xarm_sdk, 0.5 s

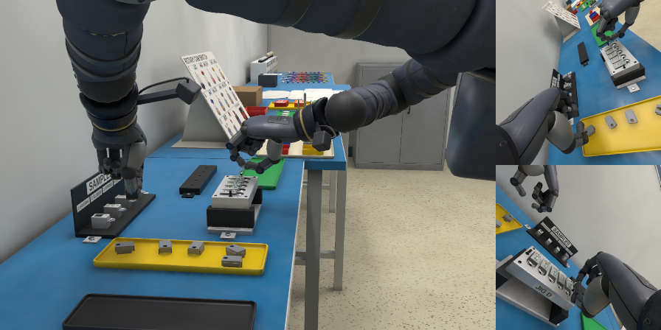R 502 -75 84, 55 -7 -83, 81 29 51, 0, tips 18 37 106, 19 52 108, 7 44 65, -10 42 57, -22 41 52. L 557 167 89, 0 0 -100, -56 83 0, 10, tips 18 -29 107, 17 -65 108, 6 -44 74, -10 -41 66, -21 -39 59. Base. Camera 73 739 331, 44 -86 -26, -89 -45 -1
right.set_servo_cartesian([501.7, -75.4, 83.7, 148.6, 12.4, 102.5])
right.set_gripper_position(0)
right.move_thumb(17.8, 37.0, 105.5)
right.move_index(19.1, 52.0, 107.7)
right.move_middle(6.6, 44.1, 64.7)
right.move_ring(-10.0, 42.3, 57.3)
right.move_little(-21.7, 41.2, 52.1)
left.set_servo_cartesian([557.0, 166.7, 89.4, 180.0, 0.0, -145.9])
left.set_gripper_position(93)
left.move_thumb(17.9, -28.8, 106.6)
left.move_index(17.5, -64.9, 107.9)
left.move_middle(6.4, -43.6, 73.7)
left.move_ring(-9.8, -40.7, 65.9)
left.move_little(-21.1, -38.6, 59.4)
base.move(0.0, 0.0, 0.0)

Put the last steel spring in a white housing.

right.set_servo_cartesian([501.6, -76.0, 77.0, 149.4, 9.0, 104.8])
right.set_gripper_position(2)
right.move_thumb(18.2, 39.5, 104.3)
right.move_index(19.3, 48.4, 105.8)
right.move_middle(6.5, 44.3, 65.4)
right.move_ring(-10.3, 41.7, 57.5)
right.move_little(-21.3, 40.8, 52.7)
left.set_servo_cartesian([556.9, 166.7, 89.5, 180.0, 0.0, -145.9])
left.set_gripper_position(94)
left.move_thumb(17.9, -28.7, 106.9)
left.move_index(17.4, -64.6, 107.8)
left.move_middle(6.4, -44.1, 73.1)
left.move_ring(-9.9, -40.7, 66.1)
left.move_little(-20.8, -38.6, 59.4)
